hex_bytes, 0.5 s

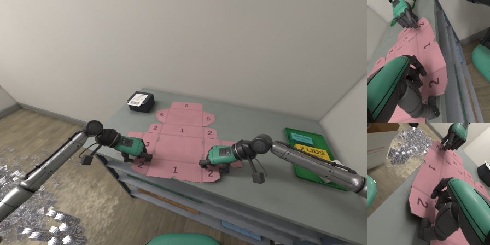R 118 519 252, -8 100 0, -98 -8 19, 28, tips 16 17 106, 16 77 108, 6 44 75, -10 40 66, -21 39 59. L -184 515 286, 8 100 0, -100 8 1, 29, tips 16 -17 107, 16 -77 107, 6 -44 74, -10 -40 66, -21 -39 60. Base. Head 0 40. Camera 533, 0 70 71, 100 0 0

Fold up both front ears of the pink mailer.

7206EC7E481581470CBDA8008008008008008008008008008008008008008008008696D28197FC7E7720BCD800800800800800800800800800800800800800800800800800800800800
